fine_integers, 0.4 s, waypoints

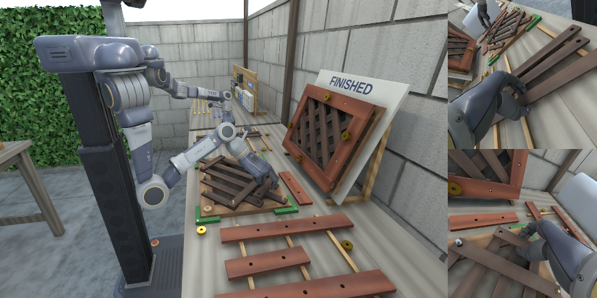R 485 -192 70, 18 14 -97, 72 -69 4, 26, tips 16 43 124, 24 84 125, 6 84 125, -11 43 56, -22 42 51. L 437 439 25, 0 0 -100, 1 100 0, 26, tips 15 -25 124, 24 -65 125, 7 -66 125, -10 -43 56, -22 -42 50. Base. Camera 274 -841 536, 10 90 -43, 99 -13 -4
48547,-19231,7050,-28157,-12111,-3480,2554,1568,4325,12404,2379,8363,12535,632,8394,12485,-1051,4309,5615,-2202,4162,5100,43704,43947,2526,-79,-31412,1,2570,1507,-2495,12430,2407,-6545,12525,659,-6586,12506,-1001,-4274,5594,-2178,-4178,5045,0,0,0

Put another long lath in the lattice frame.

48539,-19554,7063,-28163,-12107,-3474,1055,1684,5227,12088,2277,7918,12495,608,7900,12458,-1072,4337,5604,-2163,4163,5097,43706,43972,2466,-78,-31401,-33,1091,1594,-3603,12180,2268,-6023,12413,625,-6144,12336,-1027,-4211,5626,-2117,-4131,5072,0,6,-1
